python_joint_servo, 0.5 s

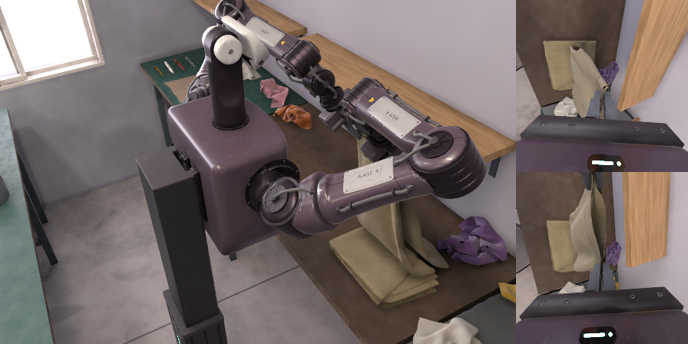R joints 132 42 -105 132 -68 1 89, 453 -79 442, 52 19 -83, 85 -1 53, 4. L joints 132 39 -105 130 -67 0 90, 455 66 440, 52 -19 -83, 85 0 53, 6. Torso joints 834. Base. Camera -275 -853 1176, 33 73 -59, 89 -46 -7
right.servo_j([2.308, 0.738, -1.826, 2.297, -1.191, 0.013, 1.550])
right.gripper.move(0.004)
left.servo_j([2.312, 0.685, -1.838, 2.276, -1.169, 0.008, 1.573])
left.gripper.move(0.006)
torso.move(0.834)
base.move(0.000, 0.000, 0.000)

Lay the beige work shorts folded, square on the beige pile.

right.servo_j([2.332, 0.753, -1.792, 2.324, -1.215, 0.177, 1.600])
right.gripper.move(0.000)
left.servo_j([2.336, 0.686, -1.800, 2.296, -1.198, 0.176, 1.625])
left.gripper.move(0.007)
